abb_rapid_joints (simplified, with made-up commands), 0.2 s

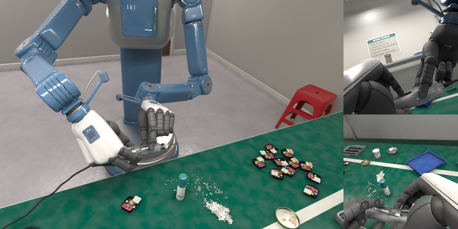R joints 62 21 -55 64 81 -67 24, 867 -5 143, -41 48 -77, 89 37 -25, 28, tips 22 41 177, 34 90 178, 9 90 178, -14 61 79, -31 59 72. L joints 21 13 -43 103 -53 -59 86, 833 46 136, 81 -6 -58, -57 -35 -75, 19, tips 22 -39 177, 22 -96 178, 9 -62 105, -14 -57 94, -30 -55 85. Torso joints 368. Camera 1395 39 654, -82 11 -56, 8 99 7
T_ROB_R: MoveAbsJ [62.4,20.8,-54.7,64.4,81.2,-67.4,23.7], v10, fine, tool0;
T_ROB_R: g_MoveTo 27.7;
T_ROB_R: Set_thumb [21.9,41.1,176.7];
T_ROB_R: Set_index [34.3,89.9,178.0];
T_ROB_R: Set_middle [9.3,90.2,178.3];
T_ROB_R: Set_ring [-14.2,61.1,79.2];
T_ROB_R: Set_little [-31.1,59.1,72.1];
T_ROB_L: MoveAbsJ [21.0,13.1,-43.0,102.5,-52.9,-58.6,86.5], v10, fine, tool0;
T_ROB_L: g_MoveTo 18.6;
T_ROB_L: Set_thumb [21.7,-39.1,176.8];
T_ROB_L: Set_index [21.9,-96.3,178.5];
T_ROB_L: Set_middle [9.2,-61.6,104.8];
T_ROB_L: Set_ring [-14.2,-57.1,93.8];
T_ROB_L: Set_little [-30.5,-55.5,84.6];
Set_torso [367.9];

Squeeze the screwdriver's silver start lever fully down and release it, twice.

T_ROB_R: MoveAbsJ [62.4,20.8,-54.7,64.4,81.3,-67.5,23.7], v10, fine, tool0;
T_ROB_R: g_MoveTo 12.6;
T_ROB_R: Set_thumb [28.3,81.8,160.8];
T_ROB_R: Set_index [30.5,67.8,170.0];
T_ROB_R: Set_middle [8.1,70.5,169.9];
T_ROB_R: Set_ring [-14.4,61.5,78.6];
T_ROB_R: Set_little [-30.3,58.7,72.7];
T_ROB_L: MoveAbsJ [21.0,13.1,-43.0,102.5,-53.0,-58.6,86.5], v10, fine, tool0;
T_ROB_L: g_MoveTo 0.0;
T_ROB_L: Set_thumb [24.7,-75.5,163.8];
T_ROB_L: Set_index [26.9,-60.6,165.5];
T_ROB_L: Set_middle [9.2,-61.6,99.8];
T_ROB_L: Set_ring [-14.3,-57.1,90.4];
T_ROB_L: Set_little [-29.5,-56.5,80.6];
